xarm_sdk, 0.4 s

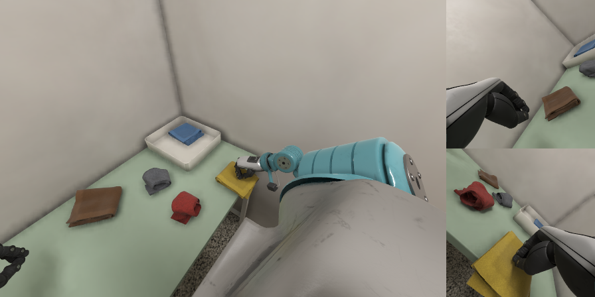R 298 -411 842, 17 2 -99, 98 8 17, 0, tips 12 46 122, 20 50 125, 3 52 125. L 513 139 964, 48 -20 -85, -78 33 -52, 0, tips 14 -41 123, 21 -51 125, 4 -50 125. Base. Head -52 44. Camera 118 -65 1369, 44 -57 -69, -79 -62 0
right.set_servo_cartesian([297.5, -411.4, 842.0, 170.2, -0.4, 94.9])
right.set_gripper_position(0)
right.move_thumb(11.6, 46.1, 122.0)
right.move_index(19.8, 50.3, 125.1)
right.move_middle(2.8, 52.3, 125.2)
left.set_servo_cartesian([513.2, 138.6, 963.7, -148.4, 0.2, -112.8])
left.set_gripper_position(0)
left.move_thumb(14.0, -41.4, 123.2)
left.move_index(21.5, -50.7, 125.2)
left.move_middle(4.0, -49.9, 125.4)
base.move(0.0, 0.0, 0.0)
head.move(-52.0, 43.9)

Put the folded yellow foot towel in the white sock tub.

right.set_servo_cartesian([284.7, -410.7, 860.7, 157.1, -0.4, 95.2])
right.set_gripper_position(612)
right.move_thumb(15.0, 4.3, 124.4)
right.move_index(21.0, 89.6, 125.6)
right.move_middle(3.8, 89.1, 125.0)
left.set_servo_cartesian([513.1, 138.8, 963.7, -148.4, 0.2, -112.8])
left.move_thumb(15.6, -43.7, 123.4)
left.move_index(21.4, -48.4, 124.5)
left.move_middle(3.9, -49.3, 124.7)
